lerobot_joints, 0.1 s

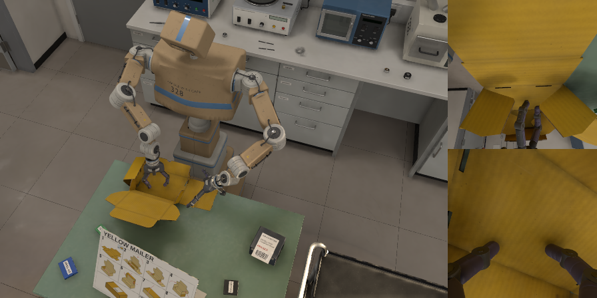R joints 100 -7 -123 69 -52 10 53, 471 -32 879, 18 10 -98, -47 88 0, 55, tips 0 -36 146, 0 36 146. L joints 82 41 -99 83 -41 27 -41, 445 149 907, 1 -71 -71, 100 1 0, 126, tips 0 100 128, 0 -102 129. Torso joints 517. Base. Camera 1348 584 2506, -58 -19 -79, -32 95 1
{"right_j1.pos": 99.7, "right_j2.pos": -7.4, "right_j3.pos": -123.3, "right_j4.pos": 69.1, "right_j5.pos": -52.3, "right_j6.pos": 10.2, "right_j7.pos": 53.1, "right_grip.pos": 44, "right_thumb_x.pos": 0.0, "right_thumb_y.pos": -36.2, "right_thumb_z.pos": 146.0, "right_index_x.pos": 0.0, "right_index_y.pos": 35.5, "right_index_z.pos": 146.0, "left_j1.pos": 82.3, "left_j2.pos": 41.4, "left_j3.pos": -99.5, "left_j4.pos": 83.2, "left_j5.pos": -41.3, "left_j6.pos": 27.4, "left_j7.pos": -40.8, "left_grip.pos": 100, "left_thumb_x.pos": 0.0, "left_thumb_y.pos": 100.3, "left_thumb_z.pos": 127.5, "left_index_x.pos": 0.0, "left_index_y.pos": -102.1, "left_index_z.pos": 129.1, "t1.pos": 517.4, "forward.pos": 0.0, "left.pos": 0.0, "turn_left.pos": 0.0}

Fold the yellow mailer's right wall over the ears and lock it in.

{"right_j1.pos": 98.6, "right_j2.pos": -7.7, "right_j3.pos": -123.9, "right_j4.pos": 68.2, "right_j5.pos": -51.8, "right_j6.pos": 10.0, "right_j7.pos": 52.8, "right_grip.pos": 46, "right_thumb_x.pos": 0.0, "right_thumb_y.pos": -36.4, "right_thumb_z.pos": 146.2, "right_index_x.pos": 0.0, "right_index_y.pos": 37.8, "right_index_z.pos": 147.8, "left_j1.pos": 81.1, "left_j2.pos": 40.1, "left_j3.pos": -99.4, "left_j4.pos": 81.8, "left_j5.pos": -40.4, "left_j6.pos": 27.5, "left_j7.pos": -41.0, "left_grip.pos": 100, "left_thumb_x.pos": 0.0, "left_thumb_y.pos": 101.2, "left_thumb_z.pos": 126.3, "left_index_x.pos": 0.0, "left_index_y.pos": -101.8, "left_index_z.pos": 129.2, "t1.pos": 516.9, "forward.pos": 0.0, "left.pos": 0.0, "turn_left.pos": 0.0}
